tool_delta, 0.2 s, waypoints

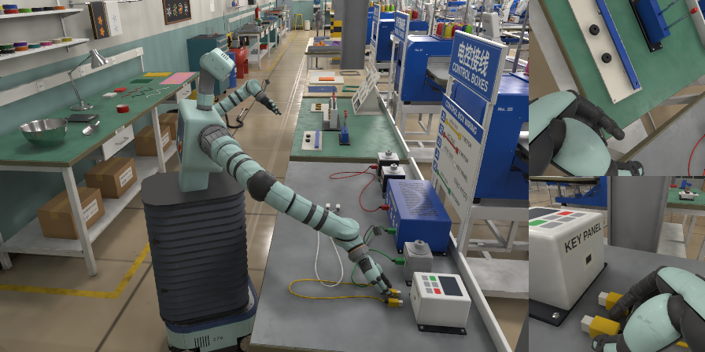R 339 793 911, 67 73 -11, -16 0 -99, 12, tips 12 22 105, 13 57 105, 5 37 62. L 58 589 2081, 52 25 -82, -39 -78 -49, 16, tips 13 -19 104, 13 -60 105, 5 -37 62. Base. Camera 815, -1 42 91, 100 3 0

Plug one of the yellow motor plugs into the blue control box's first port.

R496500504500500500500t500500500i499500501 L500500500500500500500t500500500i500500500m500499499 B500500500
